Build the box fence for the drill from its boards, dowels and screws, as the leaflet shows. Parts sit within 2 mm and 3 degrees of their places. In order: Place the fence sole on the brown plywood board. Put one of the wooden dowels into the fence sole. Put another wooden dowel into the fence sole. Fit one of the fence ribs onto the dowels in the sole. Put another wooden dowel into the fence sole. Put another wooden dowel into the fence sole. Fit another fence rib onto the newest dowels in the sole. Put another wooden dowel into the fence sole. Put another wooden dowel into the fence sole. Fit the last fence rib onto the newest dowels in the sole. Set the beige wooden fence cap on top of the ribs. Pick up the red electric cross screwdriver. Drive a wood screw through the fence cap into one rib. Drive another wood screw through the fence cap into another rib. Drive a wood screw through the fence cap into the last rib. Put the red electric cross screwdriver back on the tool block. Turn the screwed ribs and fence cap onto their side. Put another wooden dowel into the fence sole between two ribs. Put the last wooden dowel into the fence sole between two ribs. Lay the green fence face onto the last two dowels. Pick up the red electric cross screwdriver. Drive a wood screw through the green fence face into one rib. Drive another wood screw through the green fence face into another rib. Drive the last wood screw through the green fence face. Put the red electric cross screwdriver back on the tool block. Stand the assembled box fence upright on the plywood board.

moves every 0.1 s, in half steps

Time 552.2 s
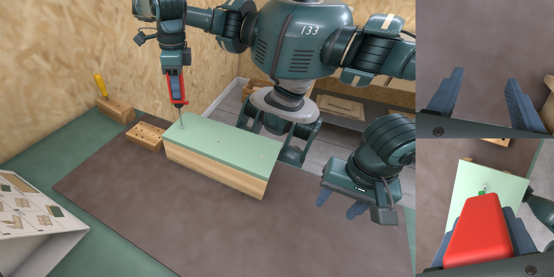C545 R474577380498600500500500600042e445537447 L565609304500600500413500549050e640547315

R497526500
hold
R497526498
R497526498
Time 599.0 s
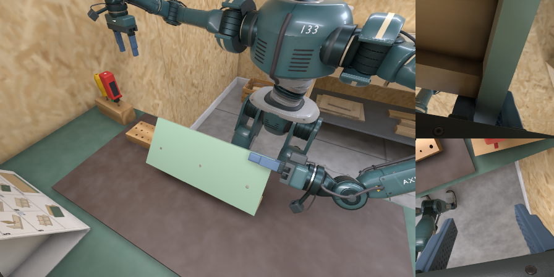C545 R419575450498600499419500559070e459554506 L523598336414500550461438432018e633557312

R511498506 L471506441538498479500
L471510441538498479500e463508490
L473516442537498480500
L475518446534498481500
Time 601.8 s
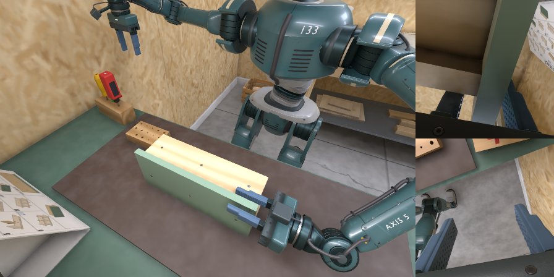C545 R421574452499600499419500559070e460554507 L509607311414499550450501414038e613563308

hold
hold
hold
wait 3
L504488498500498500500
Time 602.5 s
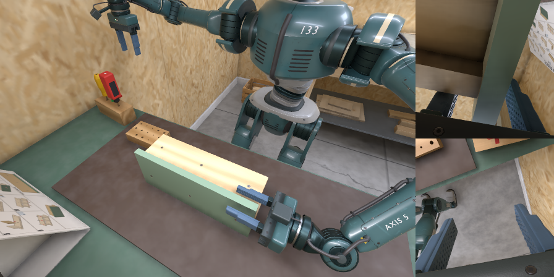C545 R421575452499600499419500559070e460554507 L509607312414499550450501414050e613563308

L513466492
L526444485
L541430486501500498500
L555426486e570466510
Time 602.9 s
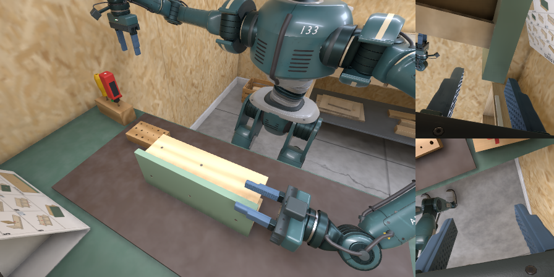C545 R421575451499600499419500559070e460554507 L514597309413500549451502413050e620557309

L570428487500500500500
L576438489
L570446493
L555460493e554494521
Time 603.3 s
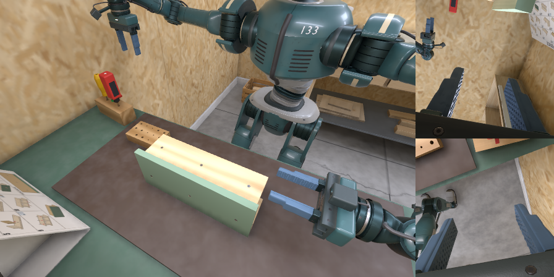C545 R421575452499600499419500559070e460554507 L528585307413500549451502413050e637551313

L536474495e536506515
L521486496e517502508
L508494499e508502503
hold
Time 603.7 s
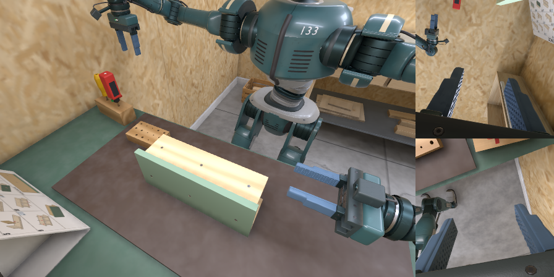C545 R421575452499600499419500559070e460554507 L535579306413500549451501413050e643551316

hold
hold
hold
hold
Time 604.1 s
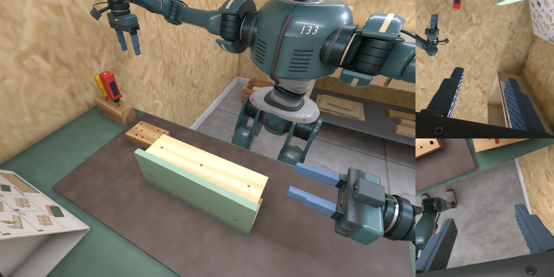C545 R421575451499600499419500559070e460554507 L535580306413500549451501413050e643552316

hold
hold
hold
hold
